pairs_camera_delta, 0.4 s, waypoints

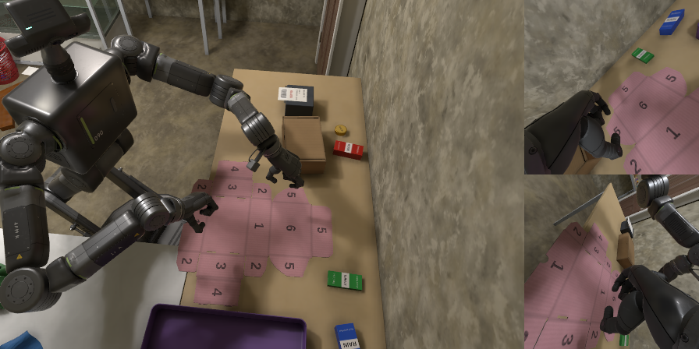R -155 131 1046, 46 63 63, 35 -77 53, 18, tips 16 22 107, 17 66 108, 6 44 74, -10 40 66, -21 39 60. L 64 31 1102, -11 57 82, -96 -29 7, 23, tips 15 -20 111, 16 -73 110, 6 -44 71, -10 -40 63, -21 -39 57. Base. Camera 1053, 1 -59 -81

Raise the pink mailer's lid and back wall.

R: position x=+1 y=-9 z=+27 rotation rx=-1.6 ry=+0.0 rz=-7.8 grip=-10 thumb thumb_x=+1 thumb_y=+8 thumb_z=-2 index index_x=+1 index_y=-7 index_z=-2 middle middle_x=+0 middle_y=+0 middle_z=+0 ring ring_x=+0 ring_y=+0 ring_z=+0 little little_x=+0 little_y=+0 little_z=+0 | L: position x=+34 y=-2 z=+29 rotation rx=+0.9 ry=-3.3 rz=-1.1 grip=+10 thumb thumb_x=+0 thumb_y=+7 thumb_z=-2 index index_x=-1 index_y=-8 index_z=+1 middle middle_x=+0 middle_y=+0 middle_z=+3 ring ring_x=+0 ring_y=+0 ring_z=+3 little little_x=+0 little_y=+0 little_z=+2 | base forward=+0 left=+0 turn_left=+0.0
